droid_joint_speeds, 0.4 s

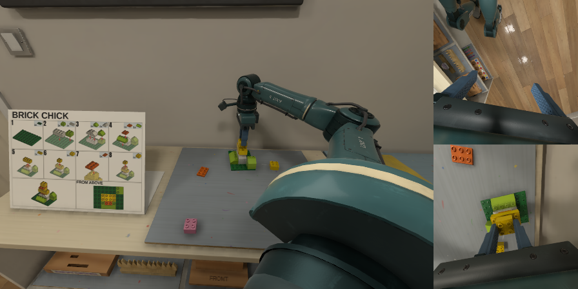R joints 64 86 -54 86 -92 100 -45, 385 -562 110, 1 0 -100, 69 -72 0, 31. L joints 2 117 31 124 -49 99 -136, 282 306 276, 0 0 -100, 0 100 0, 110. Torso joints 257. Base. Head -49 32. Camera 88 -67 447, 56 -64 -53, -75 -66 0

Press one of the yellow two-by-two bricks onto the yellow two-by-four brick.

[-0.03, 0.01, -0.02, 0.00, 0.01, -0.05, -0.01, 1.00, -0.01, 0.01, 0.00, 0.00, 0.00, 0.00, 0.00, 0.00, 0.000, 0.000, 0.000, 0.000, 0.00, 0.00]
